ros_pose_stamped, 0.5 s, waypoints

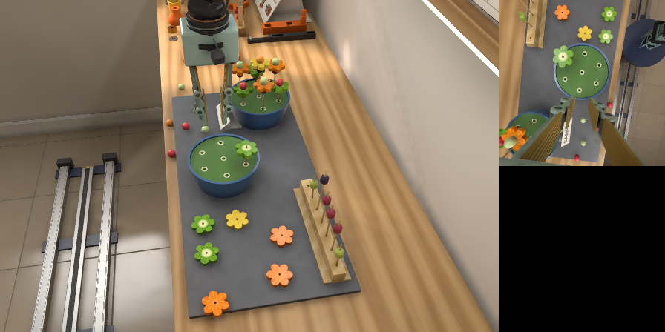R 599 514 955, 0 -2 -100, -100 0 0, 35. Camera 534 -356 1648, 12 69 -71, 99 -17 1
pose: {position: {x: 0.5987, y: 0.5136, z: 0.9551}, orientation: {x: 0.707, y: -0.707, z: 0.005, w: 0.005}}
gripper: {position: 0.0350}

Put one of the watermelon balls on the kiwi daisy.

pose: {position: {x: 0.5282, y: 0.6345, z: 0.8802}, orientation: {x: 0.708, y: -0.706, z: -0.001, w: 0.001}}
